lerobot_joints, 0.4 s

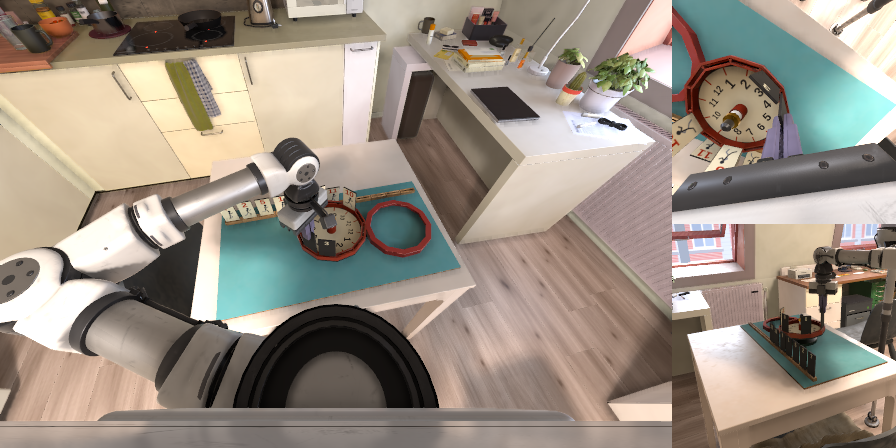R joints -78 92 88 133 87 90 70, 584 69 910, 0 0 -100, -81 58 0, 2. Torso joints 639. Base. Head 0 54. Camera 243 0 1421, 59 0 -81, 0 -100 0
{"j1.pos": -78.1, "j2.pos": 91.7, "j3.pos": 88.2, "j4.pos": 133.2, "j5.pos": 87.4, "j6.pos": 89.9, "j7.pos": 70.5, "grip.pos": 2, "t1.pos": 639.0, "forward.pos": 0.0, "left.pos": 0.0, "turn_left.pos": 0.0, "pan.pos": 0.0, "tilt.pos": 54.2}

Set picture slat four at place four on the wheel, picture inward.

{"j1.pos": -77.8, "j2.pos": 91.1, "j3.pos": 89.7, "j4.pos": 133.1, "j5.pos": 88.9, "j6.pos": 89.2, "j7.pos": 70.3, "grip.pos": 0, "t1.pos": 639.0, "forward.pos": 0.0, "left.pos": 0.0, "turn_left.pos": 0.0, "pan.pos": 0.0, "tilt.pos": 54.2}
